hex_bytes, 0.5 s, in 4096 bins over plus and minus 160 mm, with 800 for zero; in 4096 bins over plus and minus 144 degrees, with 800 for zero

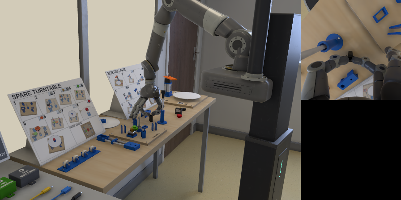R 17 520 1561, 4 99 -13, -95 0 -32, 6, tips 0 -18 158, 30 104 171, 0 12 160, -30 105 172. Base. Camera 1356, 1 27 96, 100 -3 0

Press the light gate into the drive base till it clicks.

8388116A7800800800FFF8008017F48007A18338007E77F58007B581A800800800
